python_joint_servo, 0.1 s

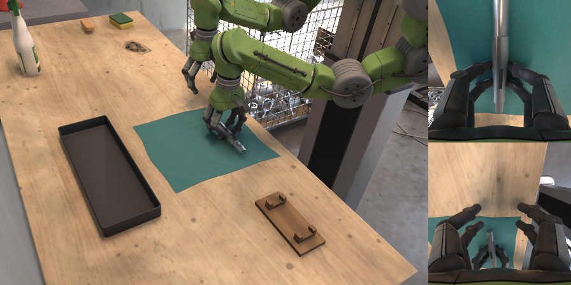R joints -4 -55 95 72 121 147 -56, 376 -178 62, 0 1 -100, -100 0 0, 62, tips 18 -39 147, 18 39 147, -18 39 147, -18 -39 147. L joints -32 -22 70 63 123 144 -25, 406 -6 14, 0 0 -100, 100 0 0, 18, tips 18 17 146, 18 -17 146, -18 -17 146, -18 17 146. Torso joints 748. Base. Camera 874 681 661, -41 -65 -64, -87 50 6
right.servo_j([-0.062, -0.952, 1.651, 1.265, 2.107, 2.571, -0.973])
right.gripper.move(0.062)
right.move_thumb(0.018, -0.039, 0.147)
right.move_index(0.018, 0.039, 0.147)
right.move_middle(-0.018, 0.039, 0.147)
right.move_ring(-0.018, -0.039, 0.147)
left.servo_j([-0.559, -0.387, 1.219, 1.102, 2.153, 2.507, -0.433])
left.gripper.move(0.018)
left.move_thumb(0.018, 0.017, 0.146)
left.move_index(0.018, -0.017, 0.146)
left.move_middle(-0.018, -0.017, 0.146)
left.move_ring(-0.018, 0.017, 0.146)
torso.move(0.748)
base.move(0.000, 0.000, 0.000)

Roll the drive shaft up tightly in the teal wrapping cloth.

right.servo_j([-0.062, -0.953, 1.650, 1.266, 2.107, 2.571, -0.973])
right.gripper.move(0.041)
right.move_thumb(0.018, -0.027, 0.147)
right.move_index(0.018, 0.027, 0.147)
right.move_middle(-0.018, 0.027, 0.147)
right.move_ring(-0.018, -0.027, 0.147)
left.servo_j([-0.560, -0.390, 1.228, 1.100, 2.148, 2.515, -0.438])
left.gripper.move(0.007)
left.move_thumb(0.018, 0.017, 0.145)
left.move_index(0.018, -0.015, 0.144)
left.move_middle(-0.018, -0.015, 0.144)
left.move_ring(-0.018, 0.015, 0.144)
